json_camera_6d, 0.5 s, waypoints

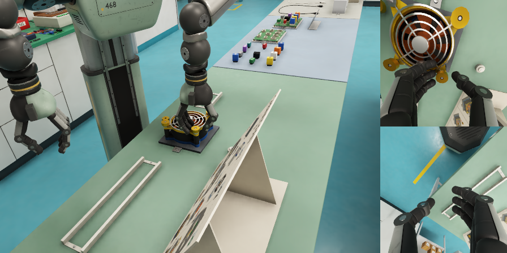R -337 44 735, 8 83 55, 93 -26 27, 35, tips 0 -27 145, 23 25 147, 0 25 147, -23 24 147. L 20 -1 910, 3 83 55, 96 14 -26, 31, tips 0 25 145, 23 -23 146, 0 -24 147, -23 -23 147. Base. Camera 573, -8 -84 -54
{"right": {"position": [-0.337, 0.044, 0.735], "rotation": [-0.369, -0.489, 0.791, 0.926, -0.262, 0.270], "gripper": 0.035, "thumb": [0.000, -0.027, 0.145], "index": [0.023, 0.025, 0.147], "middle": [0.000, 0.025, 0.147], "ring": [-0.023, 0.024, 0.147]}, "left": {"position": [0.020, -0.001, 0.910], "rotation": [0.294, -0.535, 0.792, 0.955, 0.141, -0.260], "gripper": 0.031, "thumb": [0.000, 0.025, 0.145], "index": [0.023, -0.023, 0.146], "middle": [0.000, -0.024, 0.147], "ring": [-0.023, -0.023, 0.147]}, "base": [0.000, 0.000, 0.000]}

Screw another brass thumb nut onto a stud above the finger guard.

{"right": {"position": [-0.337, 0.044, 0.735], "rotation": [-0.369, -0.489, 0.791, 0.926, -0.262, 0.270], "gripper": 0.034, "thumb": [0.000, -0.027, 0.145], "index": [0.023, 0.025, 0.147], "middle": [0.000, 0.025, 0.146], "ring": [-0.023, 0.024, 0.146]}, "left": {"position": [0.015, -0.001, 0.910], "rotation": [-0.720, -0.335, 0.607, 0.693, -0.400, 0.600], "gripper": 0.031, "thumb": [0.000, 0.025, 0.145], "index": [0.023, -0.023, 0.146], "middle": [0.000, -0.024, 0.147], "ring": [-0.023, -0.023, 0.146]}, "base": [0.000, 0.000, 0.000]}
